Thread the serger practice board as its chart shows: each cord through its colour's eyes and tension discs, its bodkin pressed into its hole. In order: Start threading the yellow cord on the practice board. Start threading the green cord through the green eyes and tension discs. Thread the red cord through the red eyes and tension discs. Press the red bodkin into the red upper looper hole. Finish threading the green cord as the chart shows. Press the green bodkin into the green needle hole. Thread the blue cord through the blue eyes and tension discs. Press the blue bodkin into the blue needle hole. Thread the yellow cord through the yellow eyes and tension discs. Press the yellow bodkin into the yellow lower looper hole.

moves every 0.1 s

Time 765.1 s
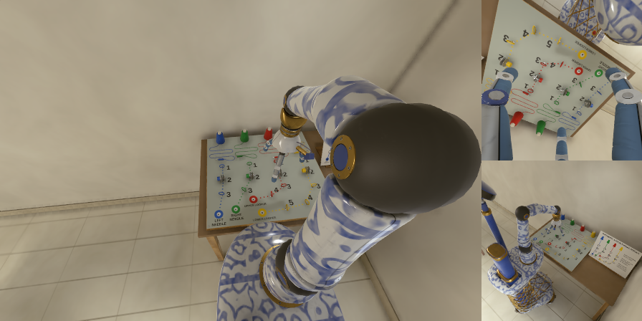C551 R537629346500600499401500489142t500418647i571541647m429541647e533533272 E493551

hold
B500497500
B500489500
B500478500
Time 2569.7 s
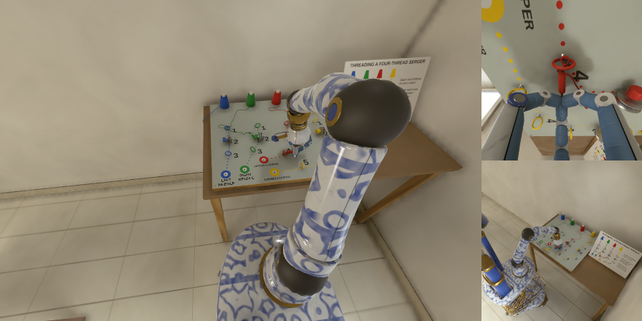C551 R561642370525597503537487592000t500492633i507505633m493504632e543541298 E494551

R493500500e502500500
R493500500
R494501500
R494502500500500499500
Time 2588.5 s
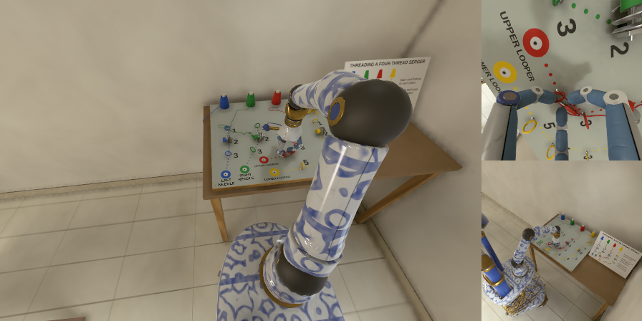C551 R547641371500600500561500579021t500481633i516509632m484509633e544541299 E494551

R508489504
R512489504
R515490506
R517492507
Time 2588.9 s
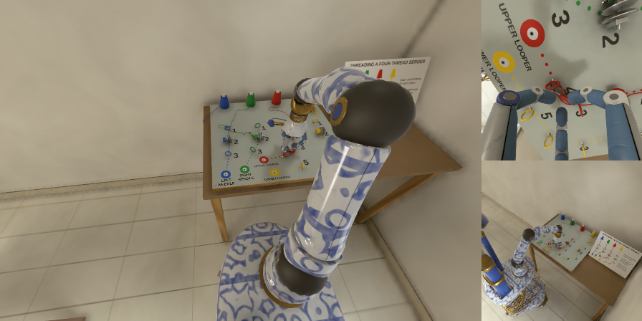C551 R552636373500600500561500579021t500481633i516509632m484509633e546541299 E494551

R517494507
R517495507
R517495507e510504504
R516496506
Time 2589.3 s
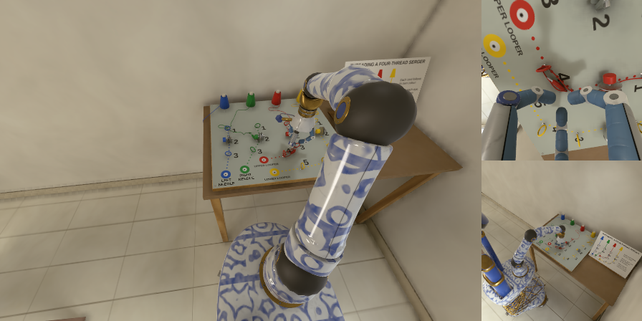C551 R559634376500600500561500579021t500481633i516509632m484509633e549543301 E494551

R514497506
R508498504
hold
hold
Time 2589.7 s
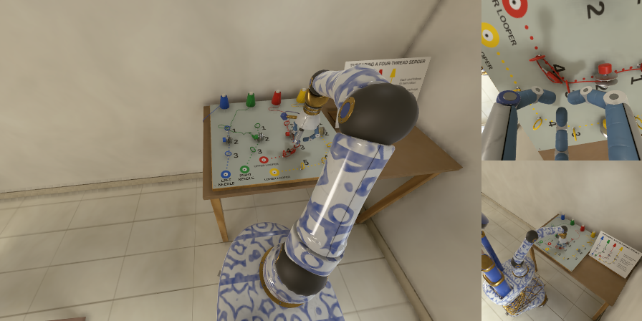C551 R563633378500600500561500579021t500481633i516509632m484509633e551544302 E494551

R500500500
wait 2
R500498498496502504500t500501500i499499500m501500500
R501497497492504508500
R502499497490506511500
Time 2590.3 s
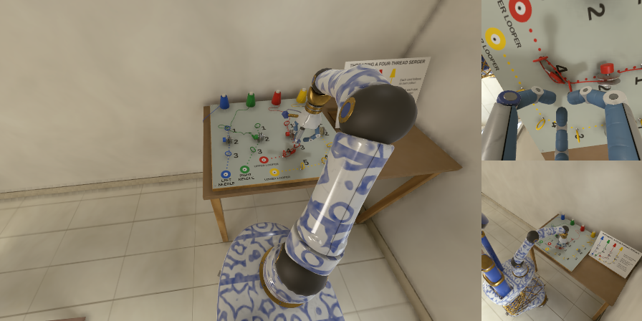C551 R563632377494600494563508577020t500482633i516509632m484509633e553546305 E494551

R501502497489506511500
R501504497488506511500
R501505497487506511500
R502505497487506511500
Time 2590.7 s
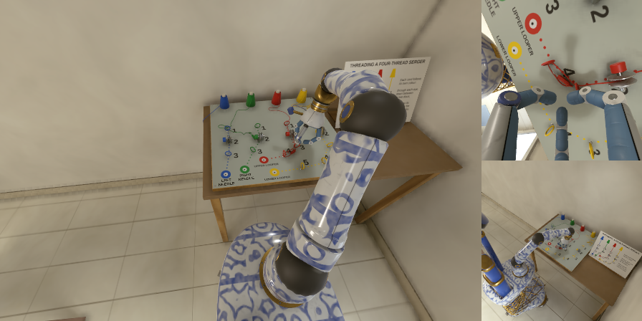C551 R563633375476595479567532567019t500482633i515508632m485509633e559553313 E494551

R501505497488505510500
R500504497493503506500
hold
hold
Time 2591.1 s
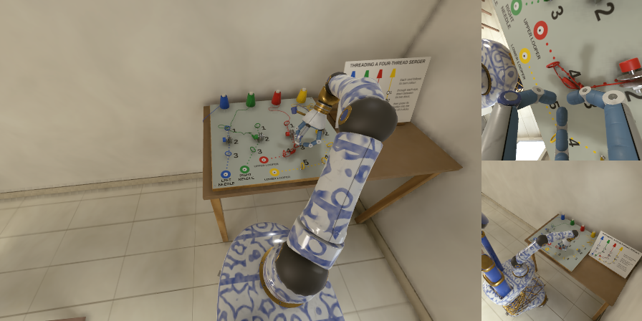C551 R563635374466589470567545559019t500482633i515508632m485509633e563559317 E494551

hold
R497504499
R493509498500499500500
R491513497
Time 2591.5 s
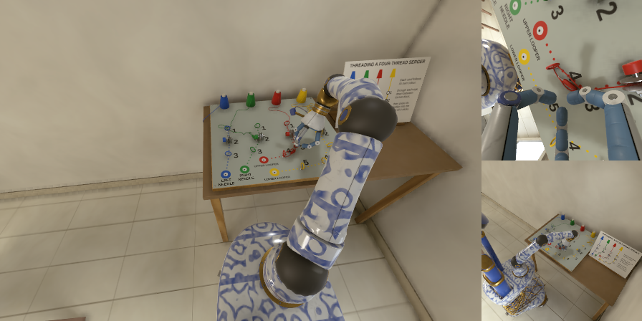C551 R561637374466589470566545560019t500482633i515508632m485509633e562559317 E494551

R490516497
R490516497
R492515497
R495514498
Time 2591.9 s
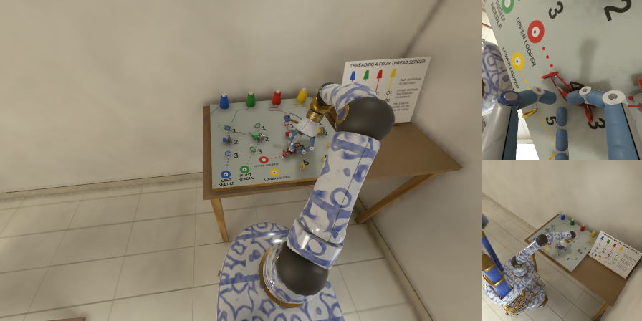C551 R557644372467589469566545560019t500482633i515508632m485509633e561559318 E494551

R496512498
R498509499
R500506500
R500504500
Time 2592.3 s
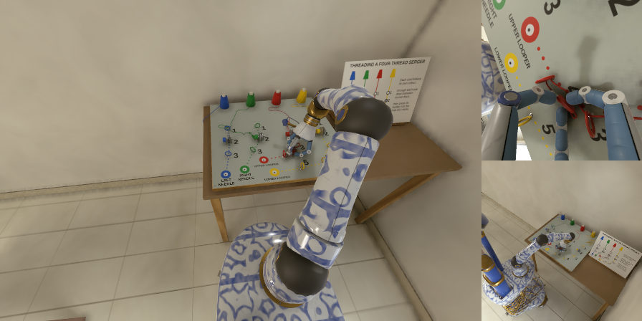C551 R556648372467589470566545560018t500482633i515507632m485508632e562560318 E494551

Ri500502501
hold
Ri500503502
hold
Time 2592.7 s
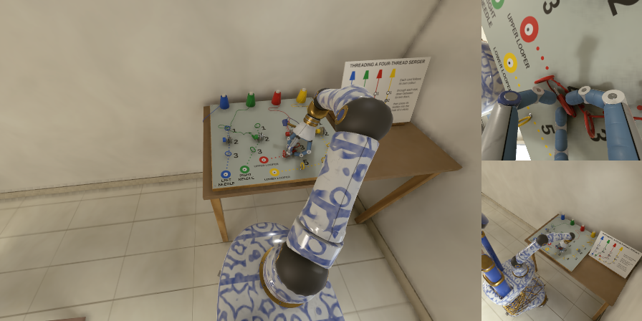C551 R556648372467589470566545560018t500482633i515507631m485508632e561560318 E494551

Ri500504503m500502502
hold
Ri501504503m500503502
R500502499i501505503
